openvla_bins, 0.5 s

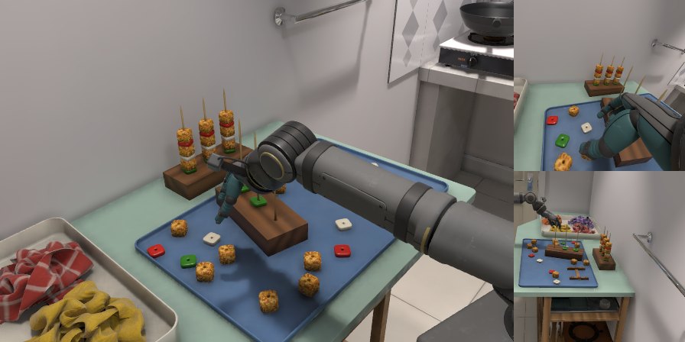R -59 58 774, -47 76 45, 0 -51 86, 32, tips 13 9 105, 13 70 105, 6 36 63. Base. Camera 578, -5 -86 -51

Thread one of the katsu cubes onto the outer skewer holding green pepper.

120 182 138 129 144 130 102 128 128 128 128 128 128 128 128 128 128 128 128
